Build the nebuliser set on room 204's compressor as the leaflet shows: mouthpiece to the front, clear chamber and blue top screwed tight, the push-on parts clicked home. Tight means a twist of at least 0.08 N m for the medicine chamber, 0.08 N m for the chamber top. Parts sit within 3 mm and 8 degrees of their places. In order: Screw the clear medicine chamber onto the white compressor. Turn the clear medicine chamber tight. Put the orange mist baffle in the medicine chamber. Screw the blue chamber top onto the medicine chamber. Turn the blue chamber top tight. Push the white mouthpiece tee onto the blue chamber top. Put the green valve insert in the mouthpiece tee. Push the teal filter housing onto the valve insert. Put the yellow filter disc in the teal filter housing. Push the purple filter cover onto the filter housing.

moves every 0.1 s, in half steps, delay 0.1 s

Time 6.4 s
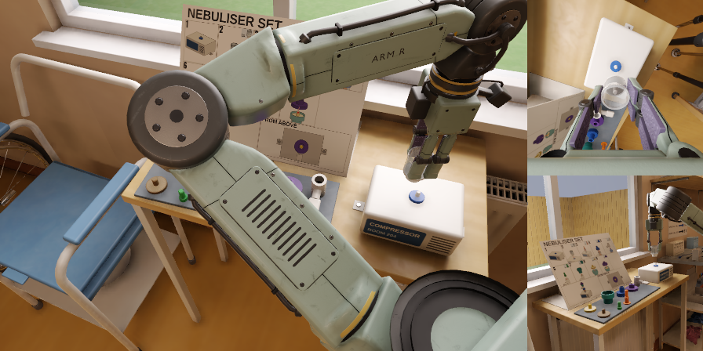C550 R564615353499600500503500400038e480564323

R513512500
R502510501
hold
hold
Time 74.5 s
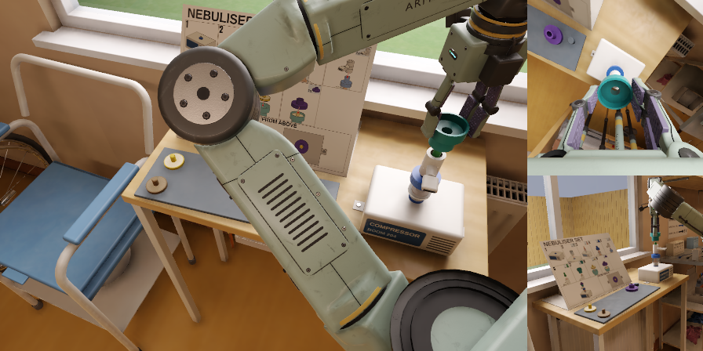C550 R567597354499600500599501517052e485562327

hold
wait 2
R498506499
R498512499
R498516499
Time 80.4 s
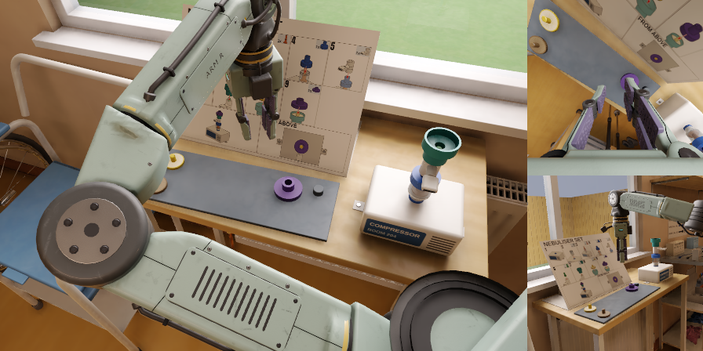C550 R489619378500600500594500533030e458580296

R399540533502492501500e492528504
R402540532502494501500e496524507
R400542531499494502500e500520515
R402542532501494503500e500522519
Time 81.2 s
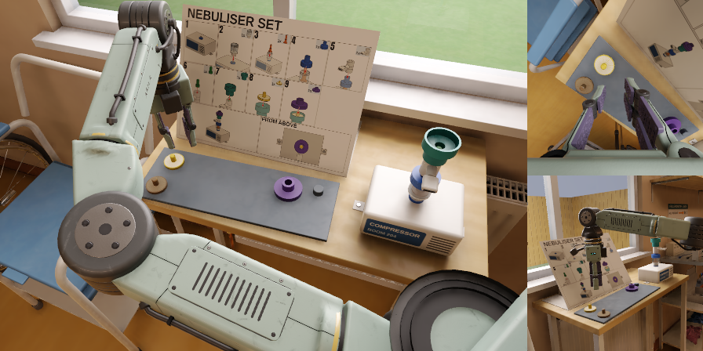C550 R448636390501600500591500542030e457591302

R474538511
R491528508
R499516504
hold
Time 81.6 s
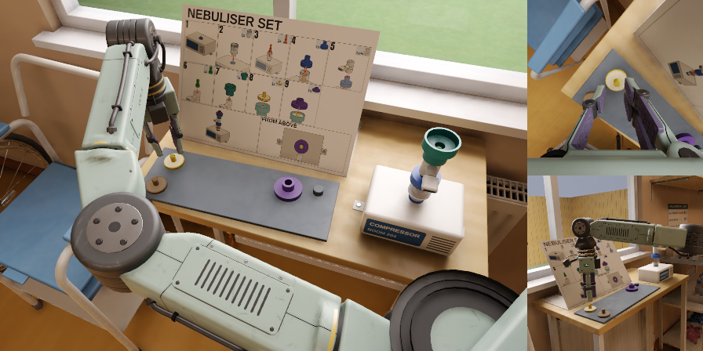C550 R443643392499600500591500542030e457594304

hold
hold
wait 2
R501510503
R501520504501500498500
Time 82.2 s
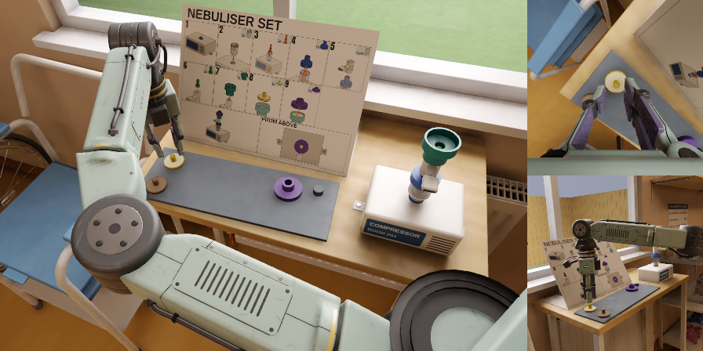C550 R444643392499600500591501542030e457594303

R501526504
R499526502
R502520501
R500514500
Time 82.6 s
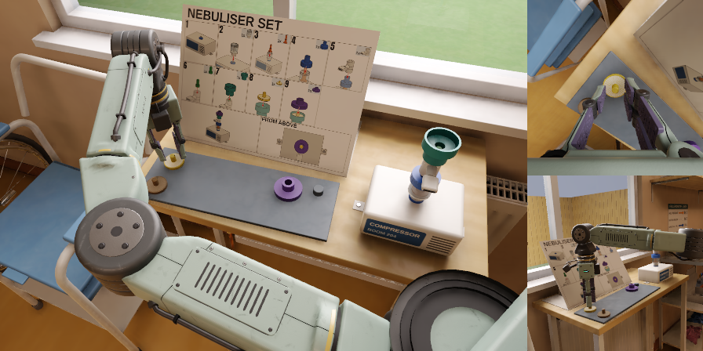C550 R444648393500600500591500542030e457597304

hold
hold
R500500500500500500470
hold
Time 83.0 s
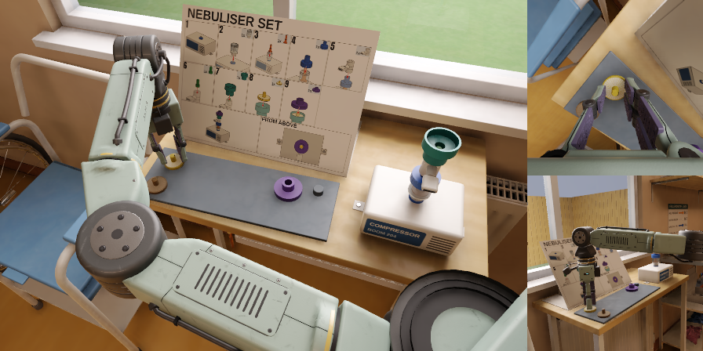C550 R444650393500600500591500542030e457598304

hold
hold
hold
hold
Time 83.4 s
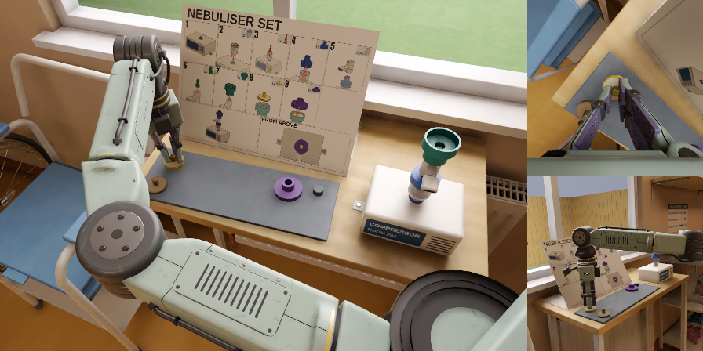C550 R444650393500600500591500542010e457598304

hold
hold
hold
hold
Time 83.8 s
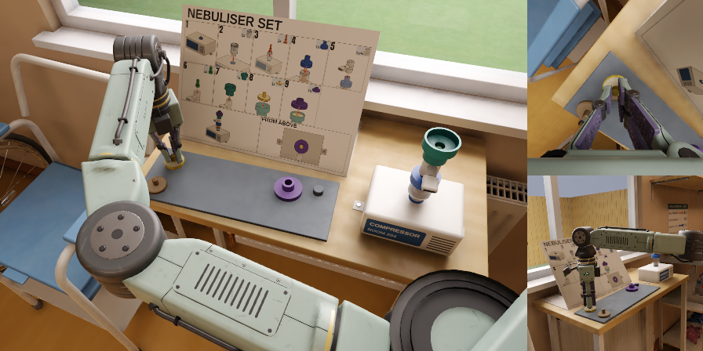C550 R444650393500600500591500542009e457598304

R500486500e502486501
R504470499e503478499
R521446494e502470494
R542430486e500464487
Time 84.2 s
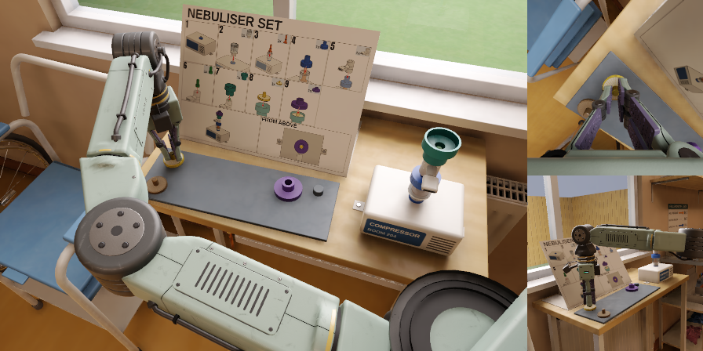C550 R444646393500600501591500542009e457594303

R565430479e499462483
R584438474e498468479
R594450469e498472479
R600456469e500474481
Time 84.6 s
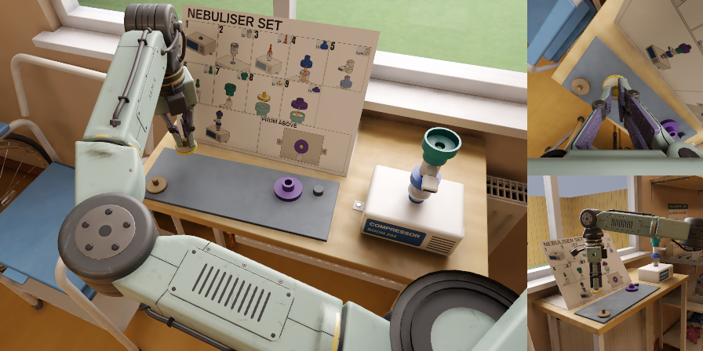C550 R459632388499600501591500542009e457587298

R601458467e502476488
R603458467e504476493
R603458467e506474495
R600458469e508472500
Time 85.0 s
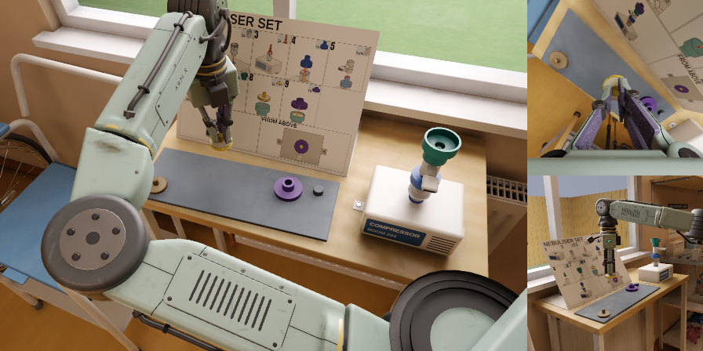C550 R480623382499600501591500542009e457581296

R601460467e511470506
R603458467e513470511
R603458467e518466516
R603458467e521464519
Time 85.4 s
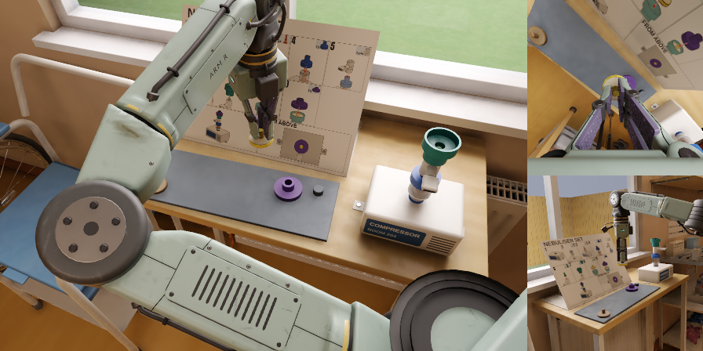C550 R498616376499600501591500542009e459577296

R603458467e524462522
R602458469e528462525
R602458469e531460529
R603458467e537456530
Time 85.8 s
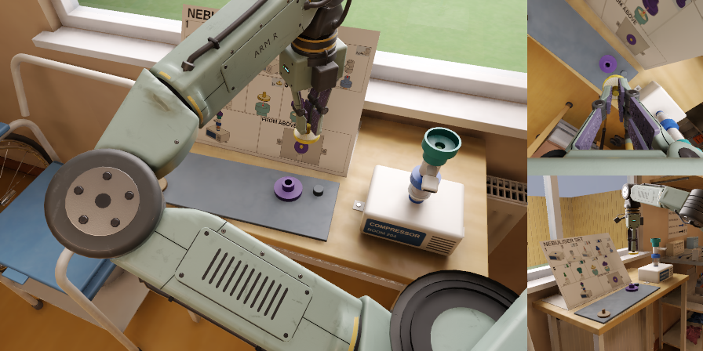C550 R518607369499600501591500542009e464569300

R603458467e535472542
R604458468e537484556
R604458470e543482556
R599458470e548486561
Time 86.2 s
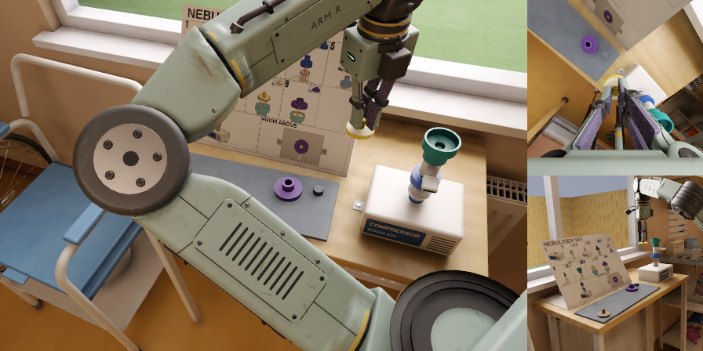C550 R542597361500600501591500542009e473561311

R593462471e548488559
R584466472e549498564
R570480476e543498549
R553492483e535492530
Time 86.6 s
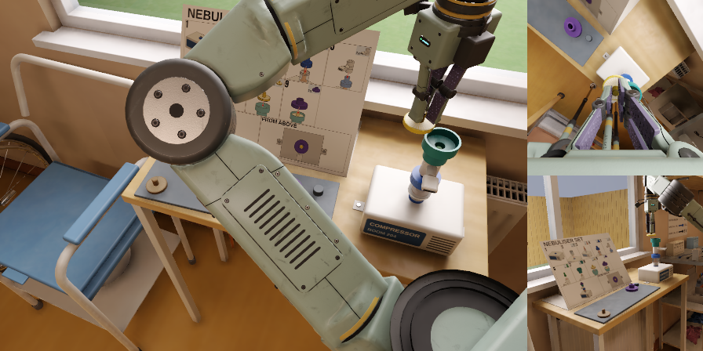C550 R561590355500600501591500542009e483560323

R532504491
R514510496
R504510499
hold
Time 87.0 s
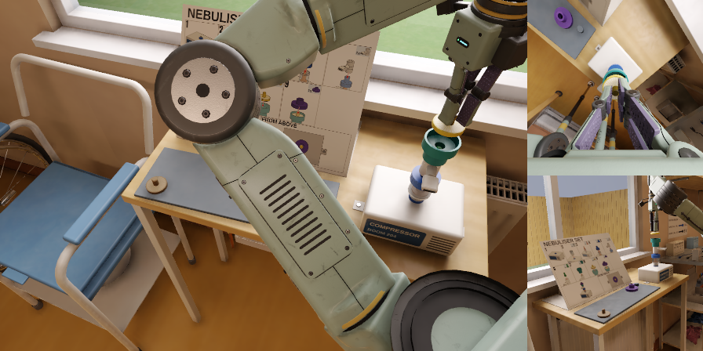C550 R567591353500600500591500542009e486559325

hold
hold
hold
R498508499
R498518499
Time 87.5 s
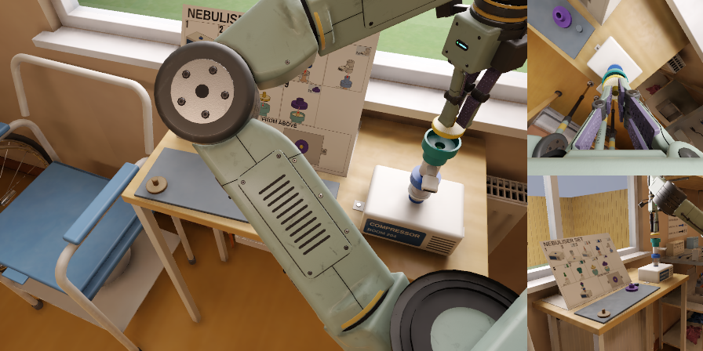C550 R567591353500600500591500542009e486559325

R498526499
R500528500
R501528498
R501524498e494506498
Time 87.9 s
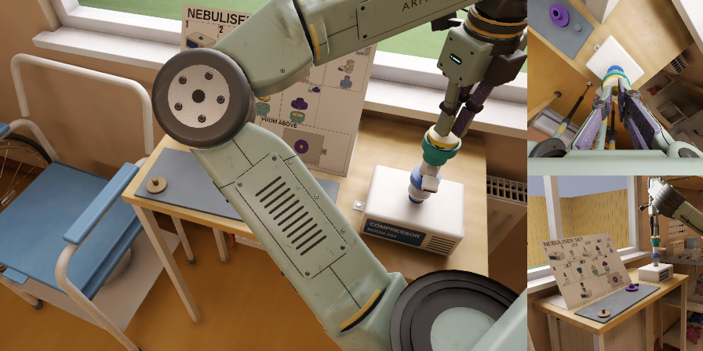C550 R566597353500600500591500542009e484562326

R500518500
R500510500
hold
hold
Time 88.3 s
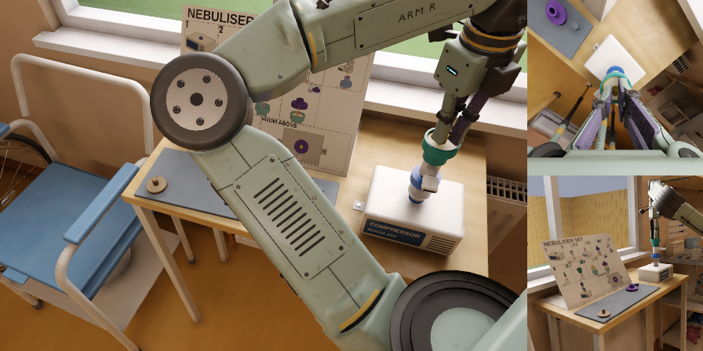C550 R566599353500600500591500542009e484562326

hold
R500500500500500500516
hold
hold
hold
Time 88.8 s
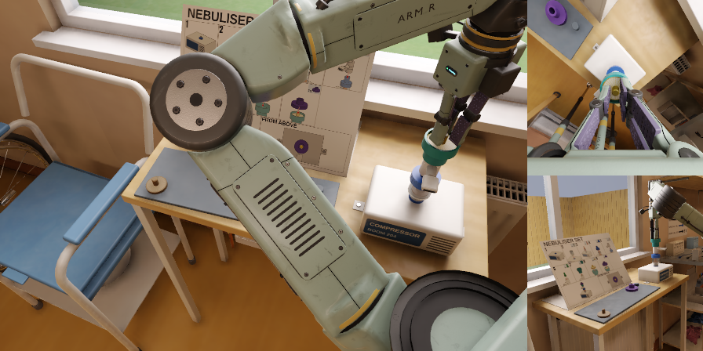C550 R566599353500600500591500542023e484562326

hold
hold
R499492502
R500480500
R498460499500500500517
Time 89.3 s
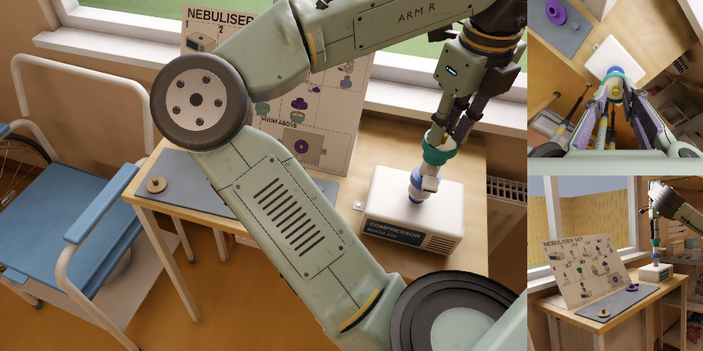C550 R566598353500600500591500542025e484562325

R498440499e513474492
R484444505
R463470511
R440512519
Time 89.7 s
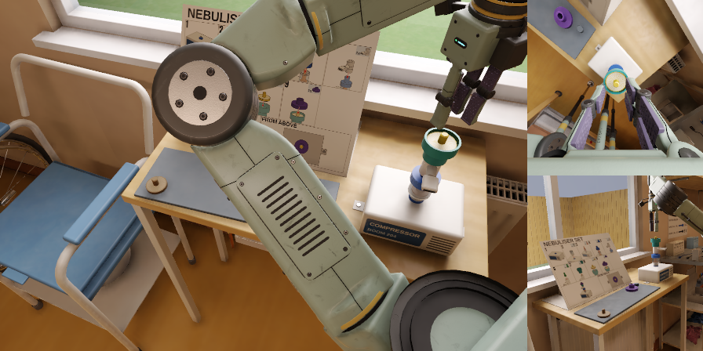C550 R564588354500600500591500542041e484559323

R421546523e446546477
R417568524e440556471
R417576524e441562469
R414580526e445550455
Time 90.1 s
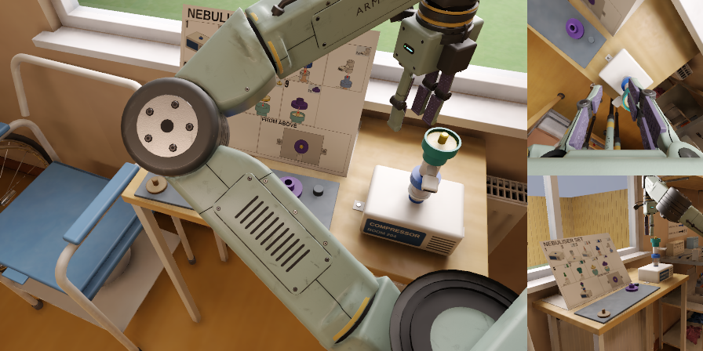C550 R549598358500600500591499542042e472571318

R417578524e452532445
R419576523e457536449
R419576525e462530448
R416580526e468522448
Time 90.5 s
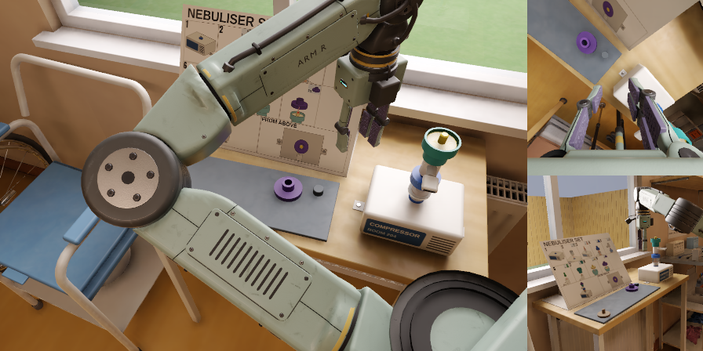C550 R532614363501600500591500542042e463578308

R415578524e471528453
R422576522e473544464
R431574520e479548474
R444570518e483542480
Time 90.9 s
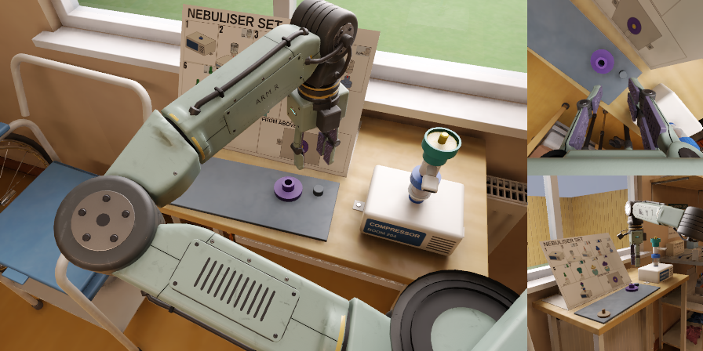C550 R515630369500600500591500542042e457586299

R463558511e489534488
R479546506e492526491
R491532503e497516497
R497518501
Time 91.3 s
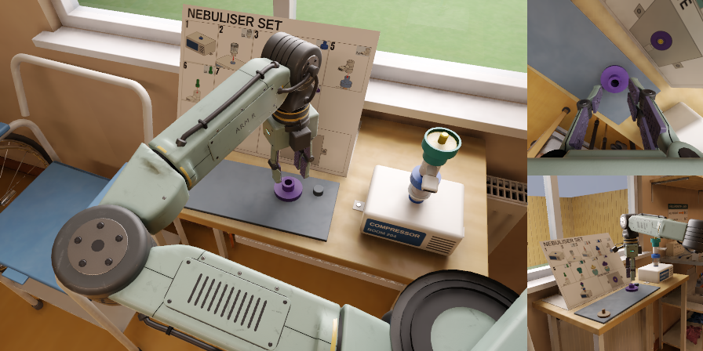C550 R508641371500600500591500542042e456591298

hold
hold
hold
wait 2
R502510501
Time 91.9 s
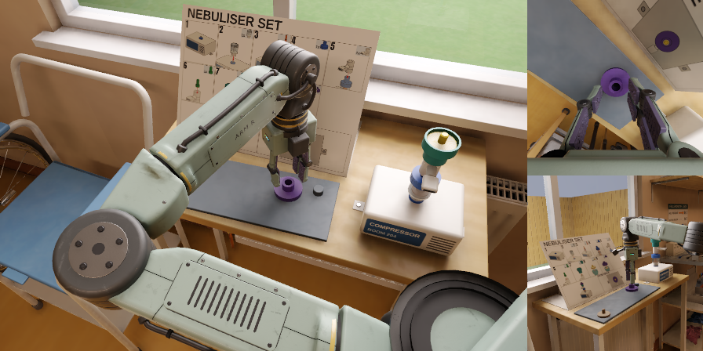C550 R508643371500600500591500542042e455592297

R503520503
R501528503497500501500
R499526502
R500520500500500500500
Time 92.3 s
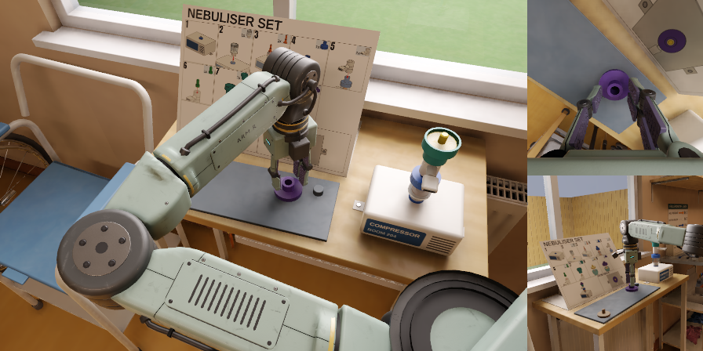C550 R508648371499600499591501542042e455595299

R500512500
hold
R500502500
hold
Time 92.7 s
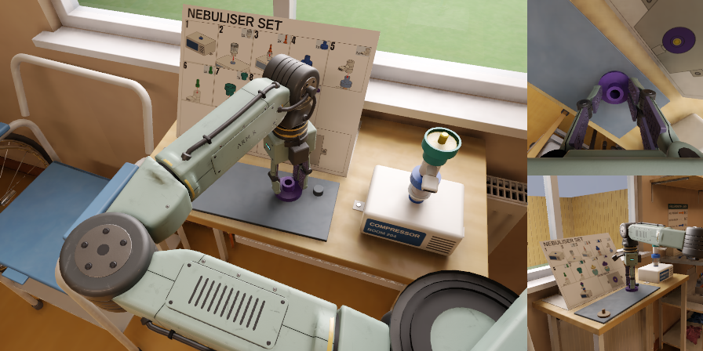C550 R508650371500600500591500542042e455596298

R500500500500500500460
R500500500500500500460
R500500500500500500460
R500500500500500500463
hold
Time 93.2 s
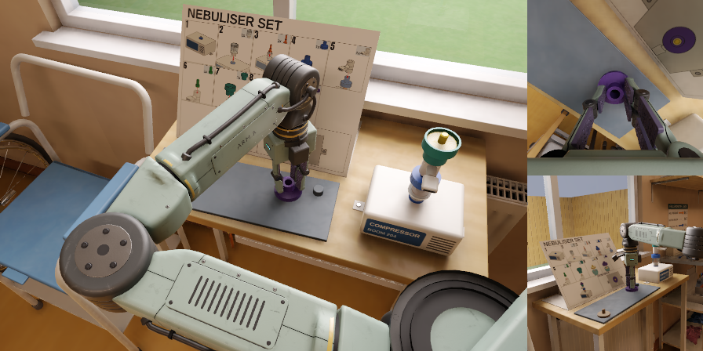C550 R508650371500600500591500542024e455596298

hold
hold
hold
hold
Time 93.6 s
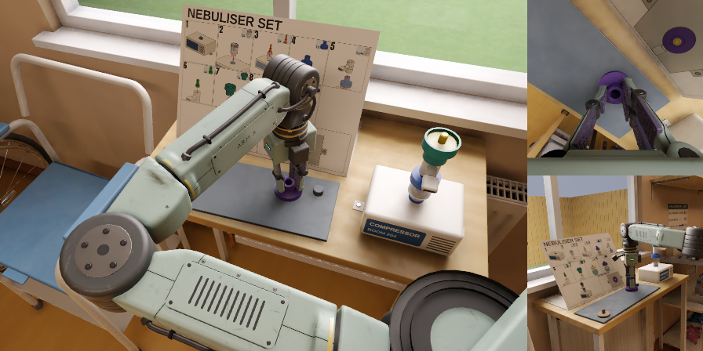C550 R508650371500600500591500542023e455596298

hold
R500488500
R503472499e504478501
R512446495
R526426491
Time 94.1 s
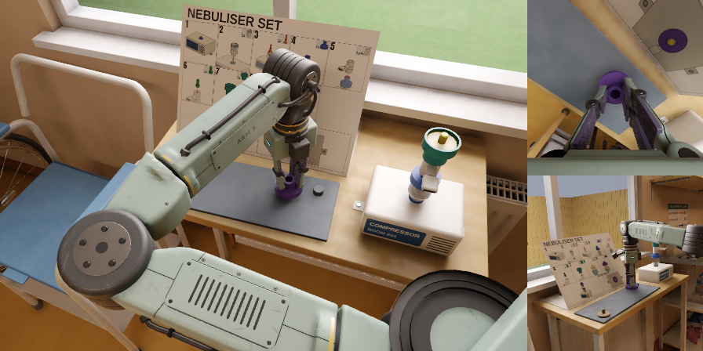C550 R509644371500600500591500542023e456592299

R543414489e515452517
R555414484e522446524
R567416481e525446527
R572422479e526450529
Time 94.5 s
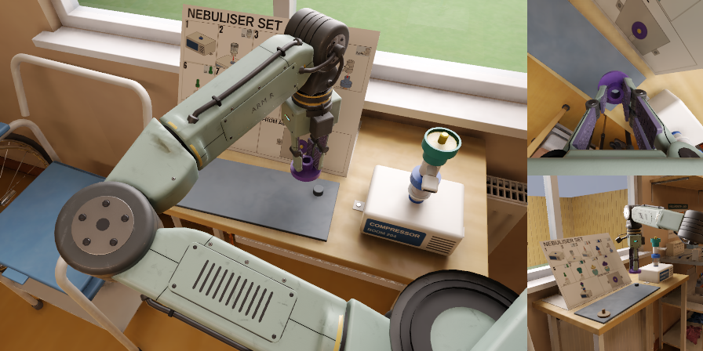C550 R520626368499600500591500542023e459582302

R576422478e530448530
R574424477e535446530
R574424477e539446529
R574424479e541446530
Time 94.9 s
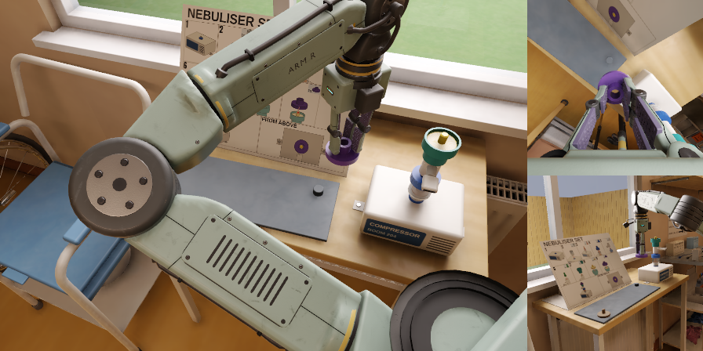C550 R535610363499600500591500542023e467570308

R576424478e545446529
R574426479e547450530
R576424478e550470547
R576424478e552472548
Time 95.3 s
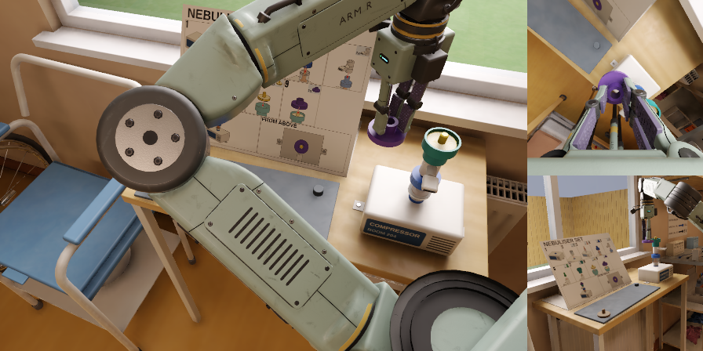C550 R551594358500600500591500542023e476561315

R569436480e552474541
R562450482e549484543
R553474485e539496537
R542500488
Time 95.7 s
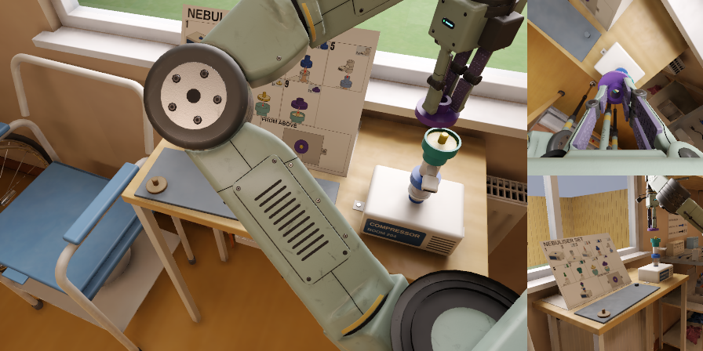C550 R564584354500600500591500542023e486557324

R523526493
R509540497
R500538500
R497524501
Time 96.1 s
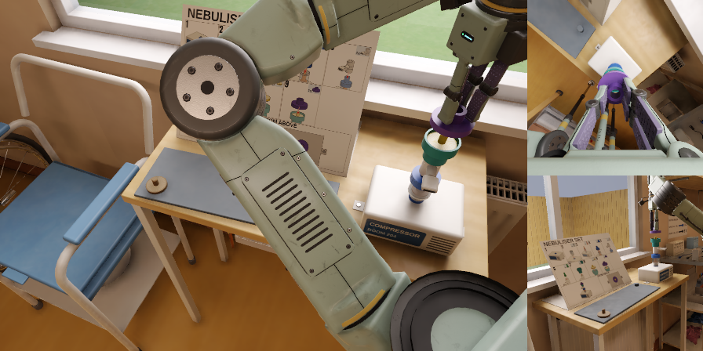C550 R567590353500600500591501542023e487559326

R500510500
hold
hold
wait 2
R498508499
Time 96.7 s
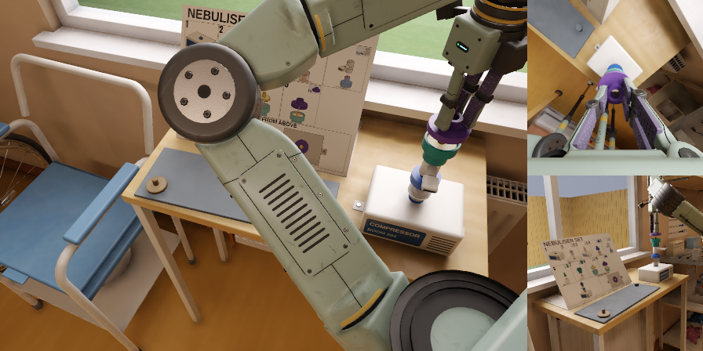C550 R567591353500600500591500542023e486560326

R498514499
R497518501
R500516500e495502496
R500514500
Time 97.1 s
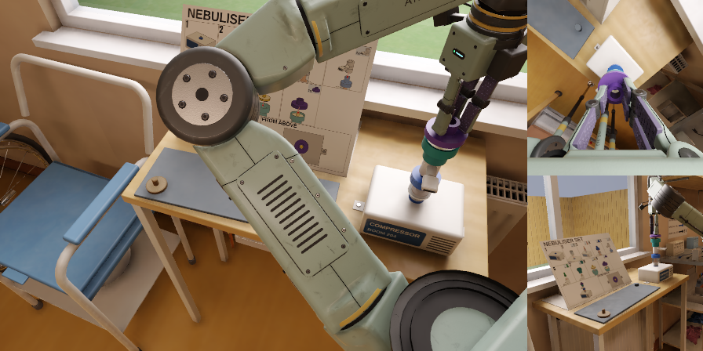C550 R567595353500600500591500542023e485561326

R500512500
R500510500
R500508500
R500504500
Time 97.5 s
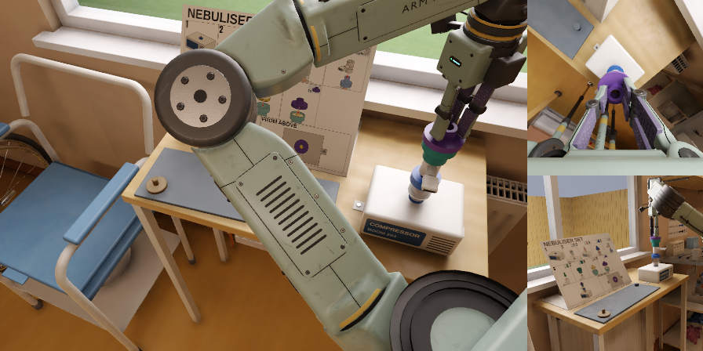C550 R567597353500600500591500542023e485562326

hold
hold
R500506500
R500510500
R500514500
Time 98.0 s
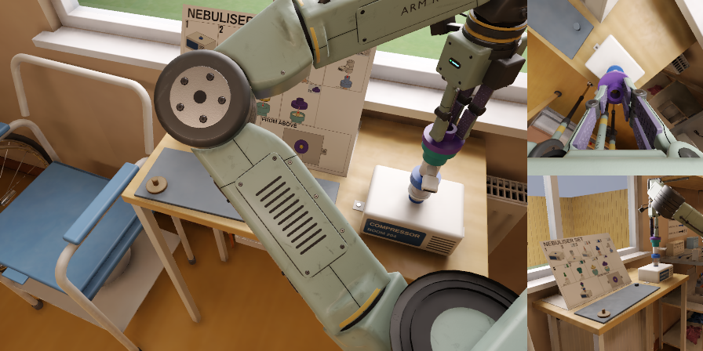C550 R567598353500600500591500542023e484563327

R500516500
R500520500
R499524502
R499524502
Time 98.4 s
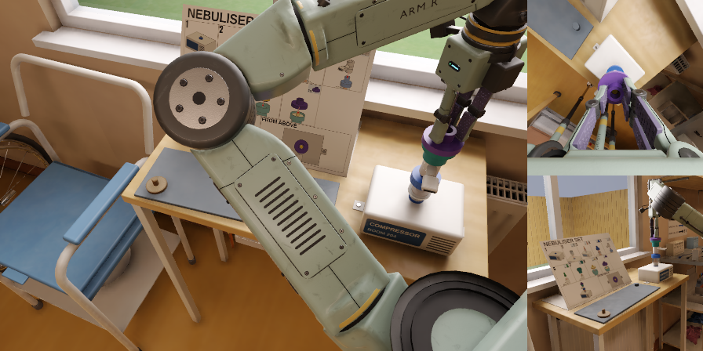C550 R567598353500600500591500542023e484563327

hold
hold
R497514501
R498506499
R500500500
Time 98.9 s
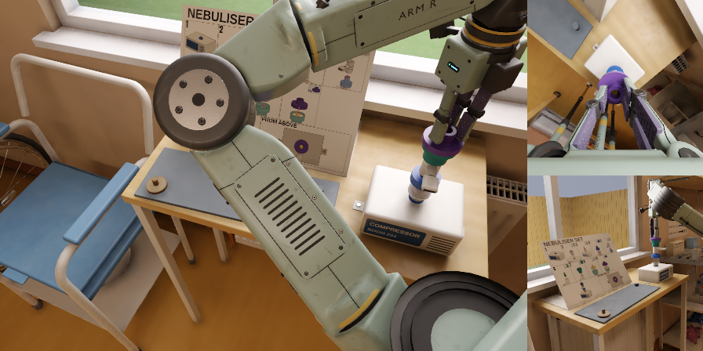C550 R567598353501600500591500542023e484563327

R500496500
R500494500
Re502488494
hold
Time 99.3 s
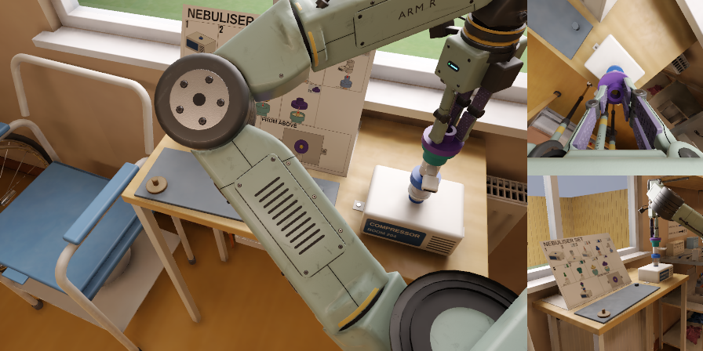C550 R567598353500600500591500542023e484563327

hold
hold
R500494500499500502516
hold
hold
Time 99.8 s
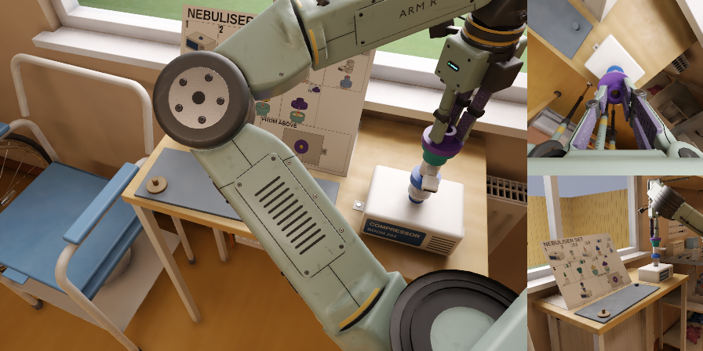C550 R567598353500600500591500542025e484562326

hold
hold
hold
R498494499
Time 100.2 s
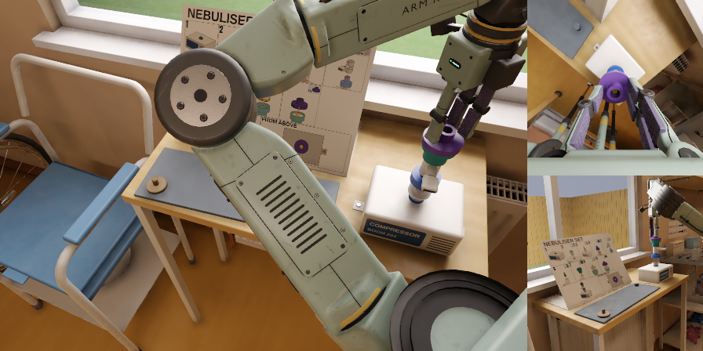C550 R567597353499600499591501542039e485562326

R498484499
R486472504
R465466512
R438470523500500500540
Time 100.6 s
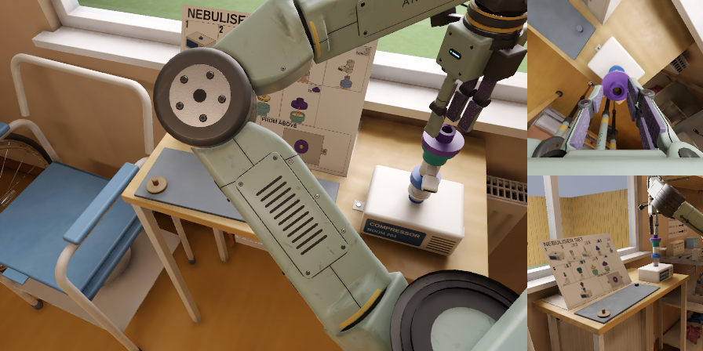C550 R563592354499600500591501542039e484561325

R417482531500500500540e459520470
R408494534500500500540e456526467
R403498535e456530467
R408500532e463518463
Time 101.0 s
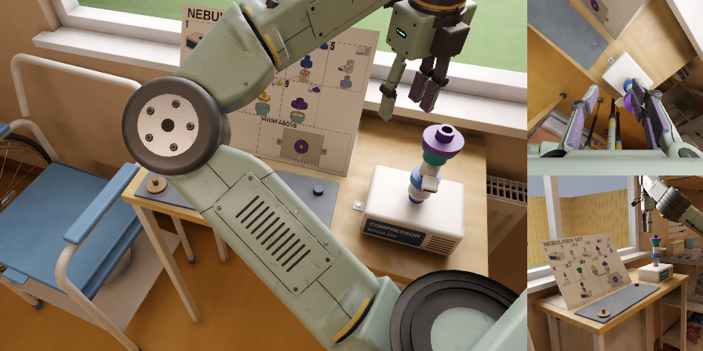C550 R545590361500600499591500542062e475567319

R415500530e470498455
R431500525e478494462
R443500520
R460500515
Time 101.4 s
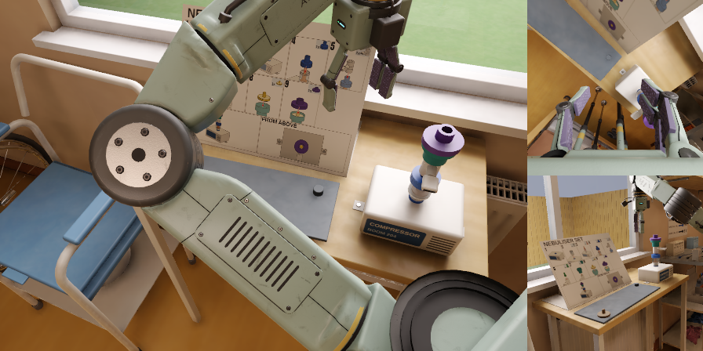C550 R530590366500600499591500542080e470568312

R474500511
R487500507
hold
R500500500
